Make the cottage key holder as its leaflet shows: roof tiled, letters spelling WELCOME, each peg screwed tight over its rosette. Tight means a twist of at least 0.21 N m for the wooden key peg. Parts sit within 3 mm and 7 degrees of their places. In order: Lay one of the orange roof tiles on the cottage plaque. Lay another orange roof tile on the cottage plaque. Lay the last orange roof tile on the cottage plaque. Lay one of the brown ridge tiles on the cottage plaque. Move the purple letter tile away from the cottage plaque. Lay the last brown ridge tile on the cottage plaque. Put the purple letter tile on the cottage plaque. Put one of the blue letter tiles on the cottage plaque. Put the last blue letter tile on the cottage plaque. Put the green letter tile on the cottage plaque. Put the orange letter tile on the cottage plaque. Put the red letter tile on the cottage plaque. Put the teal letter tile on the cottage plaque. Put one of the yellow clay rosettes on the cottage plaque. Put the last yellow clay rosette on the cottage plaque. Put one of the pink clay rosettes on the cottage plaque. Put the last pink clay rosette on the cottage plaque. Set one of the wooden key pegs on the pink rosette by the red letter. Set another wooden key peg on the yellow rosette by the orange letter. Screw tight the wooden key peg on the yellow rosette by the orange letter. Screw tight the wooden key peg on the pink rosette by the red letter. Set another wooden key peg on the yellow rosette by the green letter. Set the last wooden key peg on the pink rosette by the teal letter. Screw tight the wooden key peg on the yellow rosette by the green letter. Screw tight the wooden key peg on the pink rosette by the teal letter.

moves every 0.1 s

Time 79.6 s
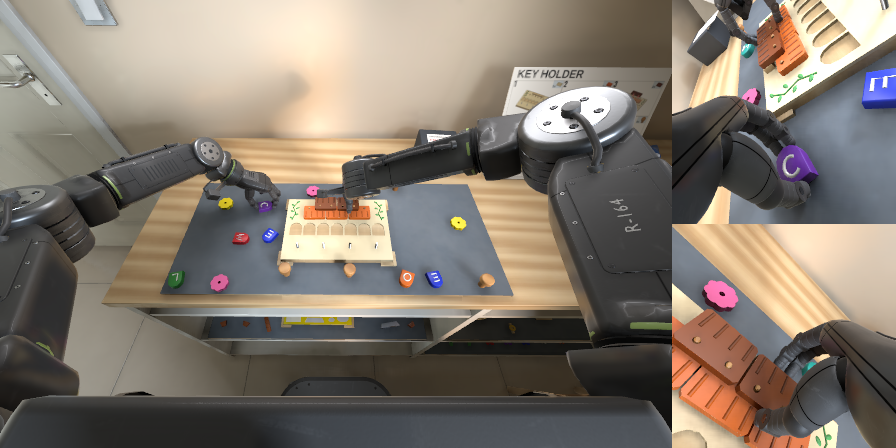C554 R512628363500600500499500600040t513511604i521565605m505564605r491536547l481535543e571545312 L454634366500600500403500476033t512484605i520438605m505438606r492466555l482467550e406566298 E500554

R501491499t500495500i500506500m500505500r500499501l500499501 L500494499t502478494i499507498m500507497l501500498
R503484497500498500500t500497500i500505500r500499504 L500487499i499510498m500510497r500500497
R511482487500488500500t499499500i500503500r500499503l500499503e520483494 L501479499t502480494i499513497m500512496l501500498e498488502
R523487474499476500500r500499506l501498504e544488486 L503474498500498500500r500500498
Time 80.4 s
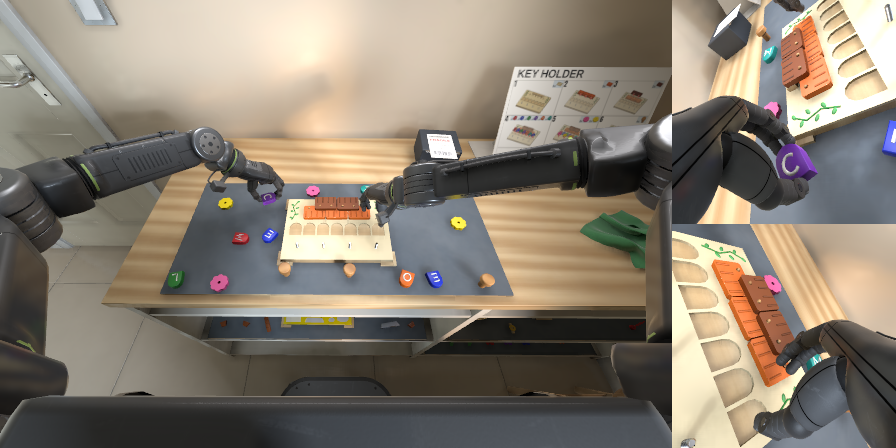C554 R529623345501600499441501581047t513509604i520570605m505569605r491534555l482533549e598541300 L460623364498600500409498460031t513482604i521438605m505438605r492466550l482467545e401558296 E500554

R542498453500454501500e548497460 L538494483500472499500
R530499466500466502500l500500501e532496470 L536496483500473499500
R521500475500475501500e522501478 L534497484500474499500r500499499l500499499
R518502478499479501500e519509480 L535498483500474499500
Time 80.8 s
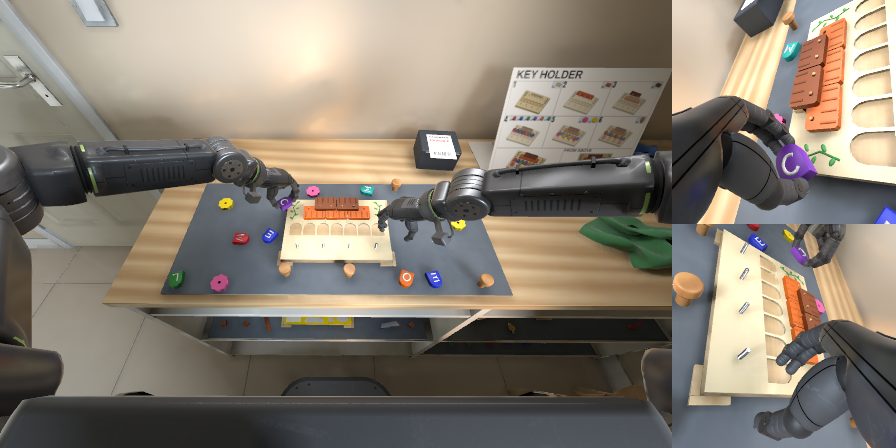C554 R539623334500600500415500552047t513509604i520570605m505569605r491534555l482533550e612541288 L471623359499600499425499434031t513482604i520438605m505438605r492466548l482466544e403550298 E500554

R520503476499477500500e522519476 L540499481500471499500
R525505471499473500500e524525472 L547499479501466499500r499499499l500499499
R534506462500463500500e525524467 L557499476503457499500
R542507455500455500500 L566499473506450498500
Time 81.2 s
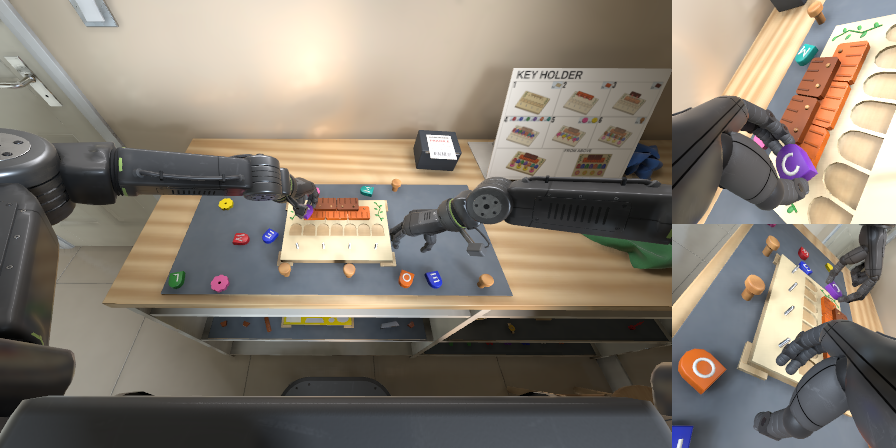C554 R548625325501600500402501522047t513509604i520570605m505569605r491534555l482533550e620548279 L487623352499600499456498410031t513482604i520438605m505438605r491465547l482465543e410550303 E500554

R543510453500453501500 L563500474507452498500
R538512457499457501500 L554501477506459498500e566517525
R526510470499470501500 L534508485504473499500e551505517
L517514492e536494511
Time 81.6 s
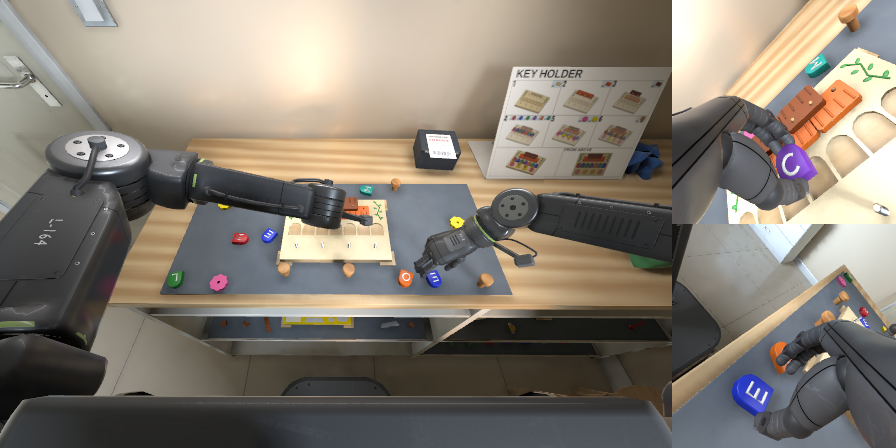C554 R559628312499600501402499478047t513509604i520570605m505569605r491534555l482533550e624552270 L503624346500600505497505400031t513482604i520438605m505438605r491465547l482465543e429556311 E500554

R504502494 L504513497e518495505
R500500498499498499500 Le507496502
R499500498
hold
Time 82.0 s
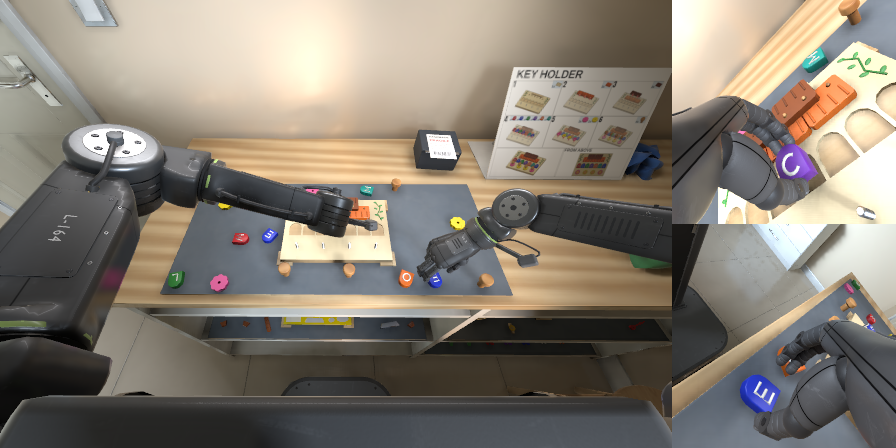C554 R560628312500600500403500475047t513509604i520570605m505569605r491534555l482533550e625552270 L504627345500600505499505400031t513482604i520438605m505438605r491465547l482465543e434555312 E500554

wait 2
L499500499
hold
R498499500 L497500499
L497500499
